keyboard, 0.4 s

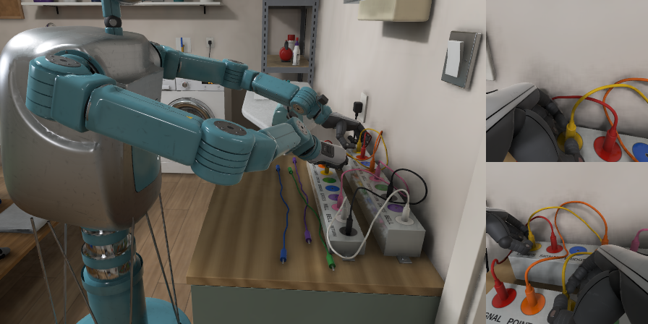R 238 385 932, 11 72 68, 99 0 -16, 0, tips 22 35 107, 19 57 106, 6 43 68. L 349 366 1021, 30 71 -64, -91 1 -41, 9, tips 17 -30 106, 18 -64 108, 6 -43 74. Base. Camera 436, 0 37 93, 100 0 0

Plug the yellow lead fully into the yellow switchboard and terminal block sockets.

R> a1 r10 s7 z11 thumb -2 -5 1 index 0 3 1 middle 0 1 3 L> a3 r10 w6
